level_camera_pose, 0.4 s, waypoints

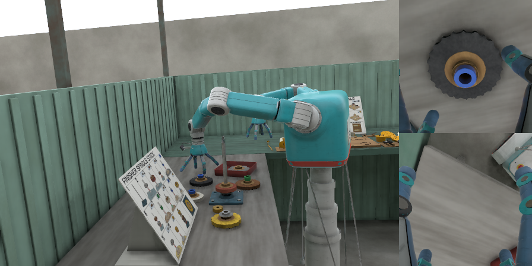R 330 410 2105, -1 100 0, -43 0 -90, 126, tips 0 -73 123, 73 0 123, 0 72 123, -72 0 123. L -32 472 1682, 0 100 -1, -36 1 93, 101, tips 0 58 123, 95 0 110, 0 -57 123, -95 0 110. Base. Camera 1324, -1 17 99, 100 7 0
R583602776499600500457500410126t500500500i500500500m500500500r500500500 L492618671500600499464501593101t500500500i500500500m500500500r500500500 B500500500

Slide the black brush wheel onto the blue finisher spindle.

Ri499500500 L491611672496599490465508593102i501500499m500499500r499500499
